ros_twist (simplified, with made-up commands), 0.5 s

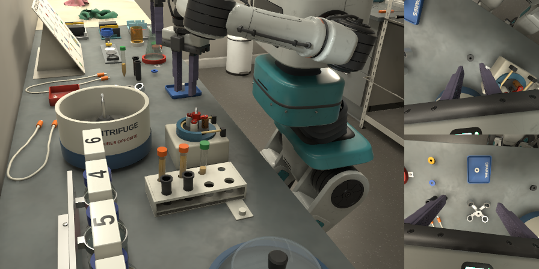R 391 -347 206, 0 0 -100, 0 100 0, 128. L 345 -61 126, 1 -1 -100, -68 74 -1, 40. Base. Camera 523 985 563, -19 -86 -48, -98 20 2

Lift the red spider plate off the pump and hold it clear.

right_twist: {linear: {x: 0.000, y: 0.000, z: 0.000}, angular: {x: 0.00, y: 0.00, z: 0.00}}
right_gripper: {position: 0.128}
left_twist: {linear: {x: -0.004, y: 0.131, z: 0.100}, angular: {x: 0.00, y: 0.01, z: -0.56}}
left_gripper: {position: 0.037}
cmd_vel: {linear: {x: 0.000, y: 0.000}, angular: {z: 0.000}}
